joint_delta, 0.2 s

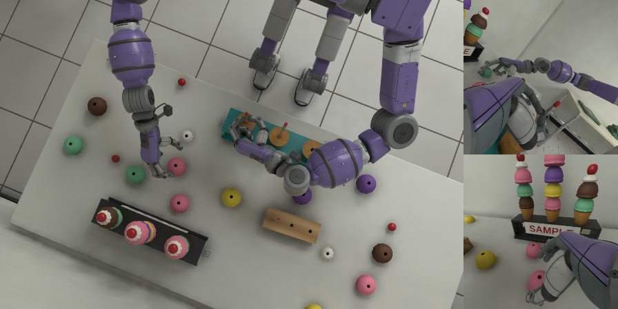R joints 90 60 -77 90 86 -27 34, 593 -210 817, 0 57 -82, 100 0 0, 66, tips 15 6 124, 24 87 126, 7 87 126, -10 40 66. L joints 82 27 -61 81 133 -69 -1, 420 -61 931, -84 -49 -24, -50 87 0, 0, tips 18 -34 106, 20 -54 108, 7 -45 64, -10 -42 56. Torso joints 374. Base. Camera 695 16 2256, -12 -5 -99, -37 93 0

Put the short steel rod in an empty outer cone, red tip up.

R500500500500500500500501t500500500i500499500m500500500r500500500 L500500500501500500500506t499505501i500492500m500501503r500500503 B500500500
